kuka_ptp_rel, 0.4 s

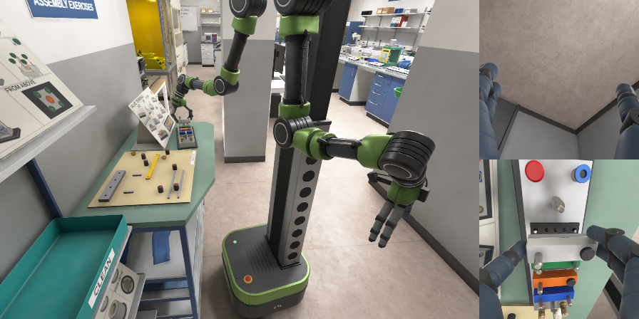R joints 58 15 75 30 -78 113, 369 -613 102, -14 1 -99, -98 -11 14, 68, tips 0 -43 146, 12 38 146, -12 47 147. L joints 100 0 110 -44 -108 -94, -59 576 210, -4 6 -100, -95 -33 2, 126, tips 0 75 145, 12 -74 147, -12 -74 147. Torso joints 834. Base. Camera 447 871 649, -26 -82 -51, -96 29 2

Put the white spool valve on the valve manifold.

R: PTP_REL {A1 0.01, A2 0.16, A3 -1.38, A4 0.16, A5 1.03, A6 -0.63}
R: GRIP(51.7)
R: SET_thumb({thumb_x 0.0, thumb_y 4.9, thumb_z -0.8})
R: SET_index({index_x 0.0, index_y -2.7, index_z 0.0})
R: SET_middle({middle_x 0.0, middle_y -3.1, middle_z -0.1})
L: PTP_REL {A1 0.00, A2 -0.03, A3 0.06, A4 0.00, A5 -0.01, A6 -0.01}
